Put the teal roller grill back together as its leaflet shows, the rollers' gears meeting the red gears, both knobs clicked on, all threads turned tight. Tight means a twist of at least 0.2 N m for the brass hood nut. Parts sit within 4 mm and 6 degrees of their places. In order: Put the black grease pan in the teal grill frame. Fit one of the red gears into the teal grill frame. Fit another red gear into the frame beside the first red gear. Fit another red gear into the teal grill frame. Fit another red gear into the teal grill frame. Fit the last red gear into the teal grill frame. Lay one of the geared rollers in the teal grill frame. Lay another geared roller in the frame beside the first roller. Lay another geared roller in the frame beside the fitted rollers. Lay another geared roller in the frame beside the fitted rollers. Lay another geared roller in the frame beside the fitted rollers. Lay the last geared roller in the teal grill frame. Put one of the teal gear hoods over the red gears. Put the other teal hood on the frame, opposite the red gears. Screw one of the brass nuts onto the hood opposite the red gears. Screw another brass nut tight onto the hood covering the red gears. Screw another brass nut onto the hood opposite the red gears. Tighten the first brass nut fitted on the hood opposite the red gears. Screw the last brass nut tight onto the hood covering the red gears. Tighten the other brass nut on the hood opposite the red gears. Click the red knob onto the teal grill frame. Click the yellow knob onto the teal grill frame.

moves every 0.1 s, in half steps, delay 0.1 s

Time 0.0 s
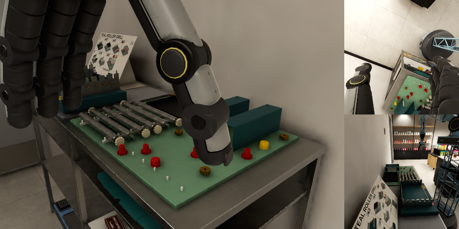C521 R490519305500600500413500550152t500408676i530590678m500590678r470590678e458370382

hold
R499496502t500503500i500497500m500497500r500497500
R499492502t500503502i500498501m500498501r500498501
R502482515500502500500t500513504i500493502m500493502r500493502
R505472537500504500500t500502500i500498500m500498500r500498500
R509476572500510500500t500505502i500498501m500498501r500498501
R512494607500518500500t500514504i500493502m500493502r500493502
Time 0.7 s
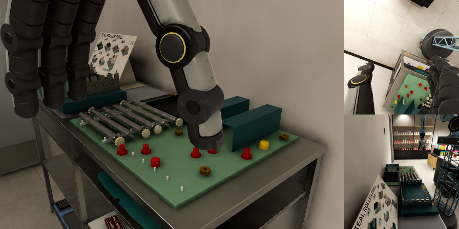C521 R490515310500600500414500552146t500415678i530585679m500585679r470585679e457366389

R517510629500526500500t500498498i500500499m500500499r500500499e509480590
R518520636499534502500t500502500i500499500m500499500r500499500e512488596
R517524638502540501500t500510502i500495501m500495501r500495501
R517526641502546501500t500494498i500503499m500503499r500503499
R516528639500548500500t500502500i500499500m500499500r500499500
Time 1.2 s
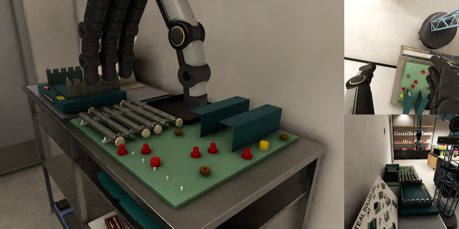C521 R494519343500600500433500574135t500422680i530581680m500581680r470581680e460363414

R517526641500552500500t500489496i500505498m500505498r500505498
R517526641500554500500t500493496e500514609
R517526638502556501500
R517526638502556501500t500497498
R517526638500558500500
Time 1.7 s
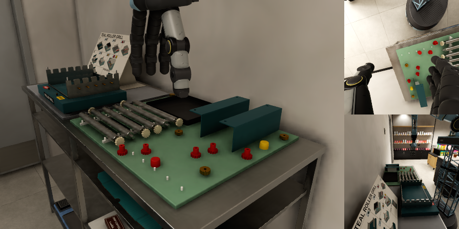C521 R499526379500600500475500597148t500413676i530585679m500585679r470585679e460367444

R517526641500558500500e483526610
R516526639500558500500
R519524636501558498500
R517526638501556498500
R517526641501554498500
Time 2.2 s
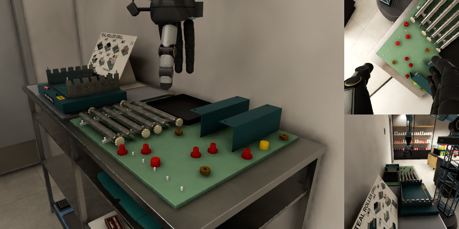C521 R503532415500600500527500596149t500412676i530585679m500585679r470585679e453375473

R517526641500552500500e461538596
R517526638500548500500
R517526638501544498500
R517526638501540498500
R517526641501534498500
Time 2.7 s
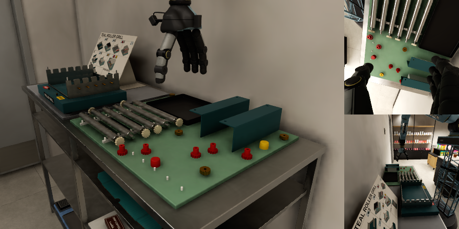C521 R508539450500600499565501576149t500412676i530585679m500585679r470585679e442387498

R519526639501526498500e457544566
R519526636501518498500e461542556
R519524636e464544550
R516526636e466550547
R515530628501500498500e470548540
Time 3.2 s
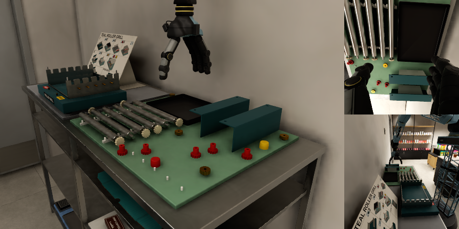C521 R512546486500600499578501563149t500412676i530585679m500585679r470585679e431399514

R514536611
R511542579
R506544548503500500500
R503536521
R503520505
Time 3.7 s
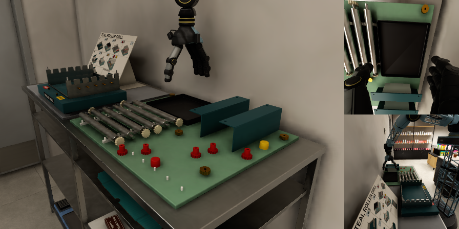C521 R515556508499600499578501563149t500412676i530585679m500585679r470585679e428412519

hold
hold
hold
hold
hold
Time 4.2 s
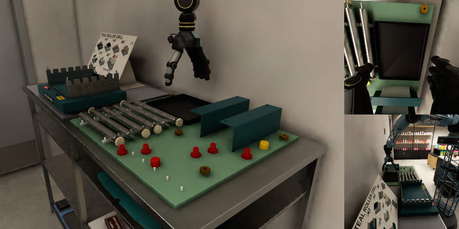C521 R515558508500600500578500563149t500412676i530585679m500585679r470585679e429412519

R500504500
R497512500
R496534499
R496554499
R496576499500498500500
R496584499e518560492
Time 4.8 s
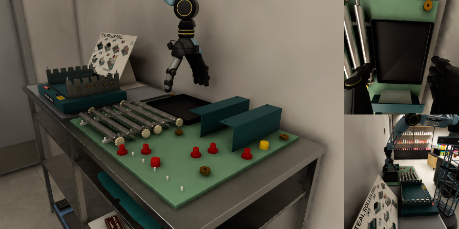C521 R514568508500600500577500563149t500412676i530585679m500585679r470585679e430420518

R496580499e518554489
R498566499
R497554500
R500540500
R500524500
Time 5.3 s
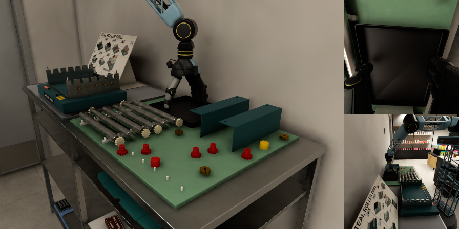C521 R514585508500600500577500564149t500412676i530585679m500585679r470585679e434432516

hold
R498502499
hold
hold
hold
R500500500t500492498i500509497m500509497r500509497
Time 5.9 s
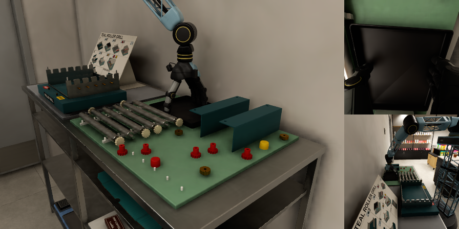C521 R513586508500600500577500564149t500412676i530585678m500585678r470585678e434433516

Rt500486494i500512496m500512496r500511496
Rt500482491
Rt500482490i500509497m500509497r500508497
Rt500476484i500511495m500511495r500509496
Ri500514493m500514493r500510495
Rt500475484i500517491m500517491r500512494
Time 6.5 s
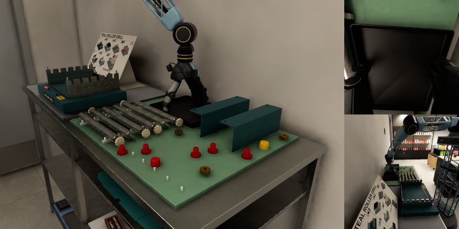C521 R514586508500600500577500564152t500407673i530591678m500591678r470590677e434433516

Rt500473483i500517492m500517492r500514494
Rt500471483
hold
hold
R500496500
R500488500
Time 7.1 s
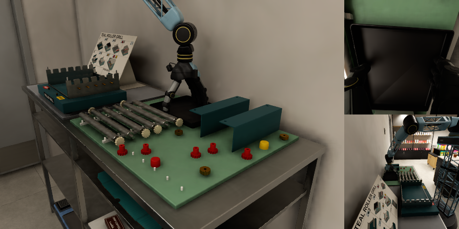C521 R514586508500600500577500564152t500407672i530591678m500591678r470590678e434433516

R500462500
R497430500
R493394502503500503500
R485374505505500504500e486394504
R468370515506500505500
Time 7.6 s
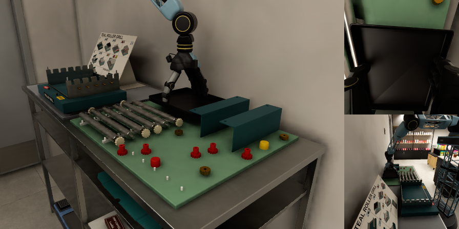C521 R513570508499600502577499564152t500407672i530591678m500590678r470590678e431417517

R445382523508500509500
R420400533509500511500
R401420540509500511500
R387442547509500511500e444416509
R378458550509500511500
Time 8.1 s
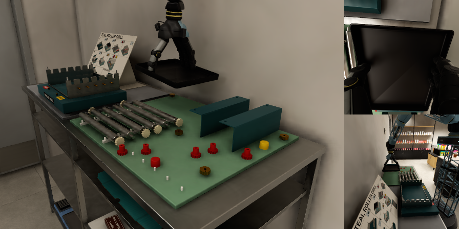C521 R495545516492599511577499563152t500407672i530591678m500590678r470590678e419390519

R373470553509500511500
R372478555509500511500
R370484556508500509500
R370488554505500507500
R370492554505500504500e431460511
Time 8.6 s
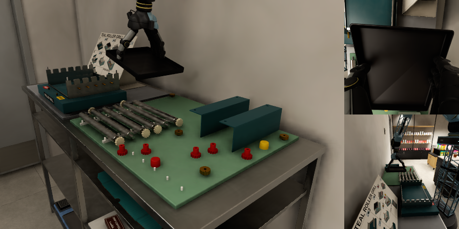C521 R462538530485597519578500563152t500407672i530591678m500590678r470590678e403376522

R370492554e430466510
R370494554e423468512
R372494555
R372494555
R372494555
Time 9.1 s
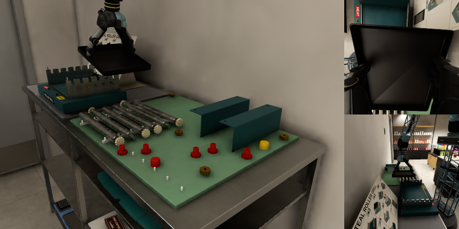C521 R429537544484597521578499563152t500407672i530591678m500590678r470590678e383368525

R373494553499498502500
R376496550
R385504548
R399514542
R428522530
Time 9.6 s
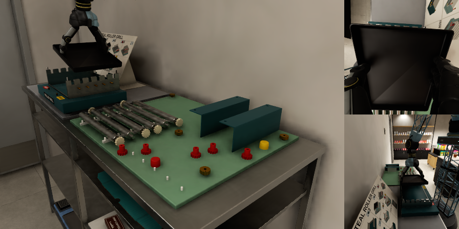C521 R397538557484597520578500563152t500406672i530591678m500590678r470590678e364365527

R457528518
R482522508
R496510502
hold
R500498497
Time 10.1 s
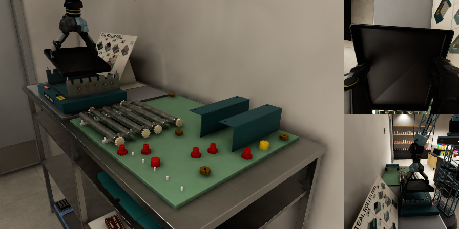C521 R389543561483597520578500563152t500406672i530591678m500590678r470590678e361369529

hold
hold
hold
R504502495498500499500
R508508494
R514520491497500495500
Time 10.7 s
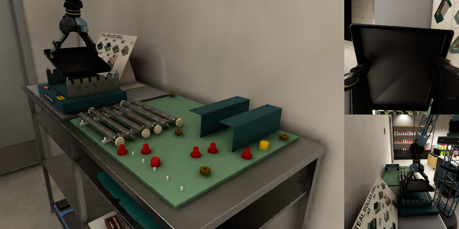C521 R389544560484597520577500563152t500406672i530591678m500590678r470590678e361370530

R518528489495500493500
R513534488495500493500
R508534491492500493500e485534517
R504538495489500491500e470540519
R499540502485502487500
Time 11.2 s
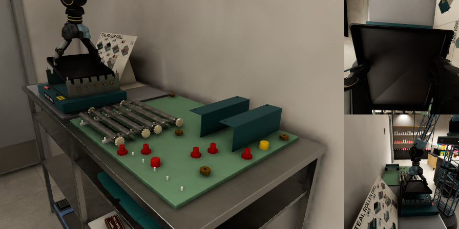C521 R393552558488598515577499563152t500406672i530591678m500590678r470590678e359378534

R496542505483502485500
R495540506483500485500
R495538506486498488500
R496536505489500491500
R497534503494500495500
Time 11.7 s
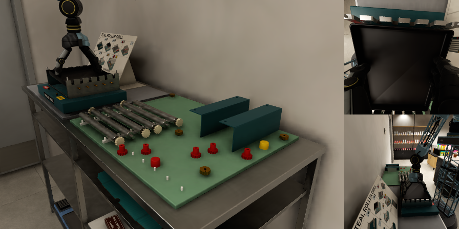C521 R392564559499600502577500563152t500406672i530591678m500590678r470590678e345391539

R499532502498500496500
R500532500
R498530499498500499500
R500520500
R500508500
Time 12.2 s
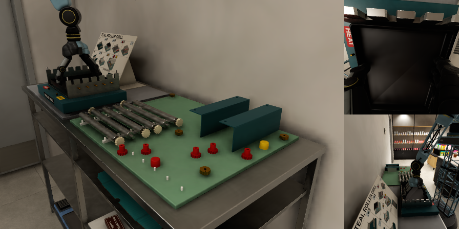C521 R392572559501600500578499563152t500406672i530591678m500590678r470590678e344399541

R500500500
hold
hold
hold
R501498498t500510504i500496500m500497500r500496500
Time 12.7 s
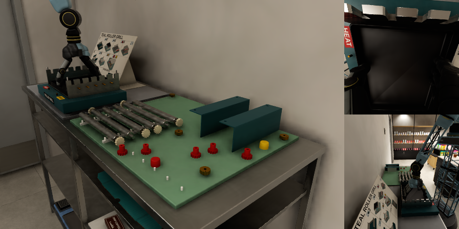C521 R391573559501600500578499563152t500406672i530591678m500590678r470590678e344400541

R501500498t500511504i500493500m500493500r500492500
Ri500490500m500490500r500489500
R500502500t500508502i500494500m500494500r500494500
R500500500t500505501i500496500m500496500r500496500
Ri500497500m500497500
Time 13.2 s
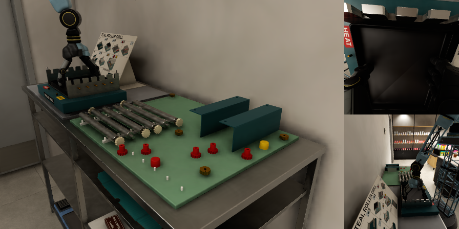C521 R392573559501600500578500563142t500415675i530581678m500581678r470580678e343400541

Ri500501500m500501500r500499500
R500502500t500510503i500495501m500495501r500494501
R500496500t500522504i500489502m500489502r500487502
R500486500t500526504i500485502m500486502r500486502
R501468498t500520502i500490501r500492501
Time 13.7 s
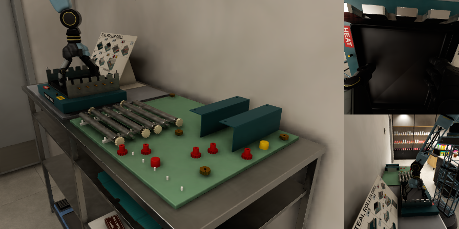C521 R392572559501600499578500563123t500427678i530573680m500573680r470571679e343399541

R504444495t500488497i500507498m500507498r500510498e499448486
R512414489r500512498e497424476
R520394483e492412469
R524396479e487418467
R523410480500500500500e490430469
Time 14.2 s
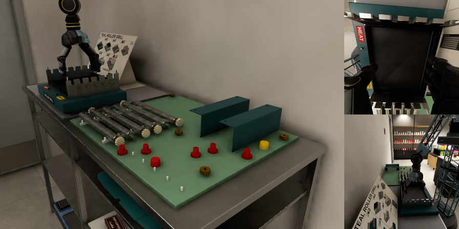C521 R394553557501600500578499563131t500422676i530577678m500577678r470577678e342380535

R516442485m500501500
R509470492
hold
hold
hold
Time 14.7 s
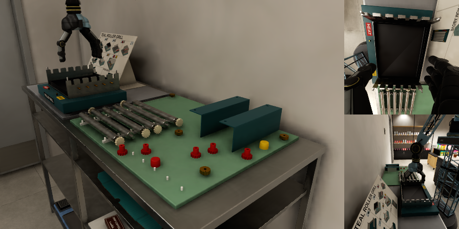C521 R397543554501600500577499563134t500420676i530577678m500578678r470578678e341374532

hold
hold
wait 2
Re505498504
R501502498e509496508
Re514494512
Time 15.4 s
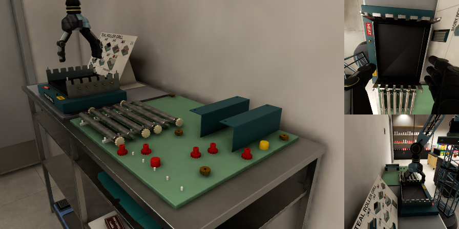C521 R397543554501600500577499563134t500420676i530577678m500578678r470578678e342374532

R500502500e514492515
Re515490513
Re515490513
R501500498e512492511
Re509492508
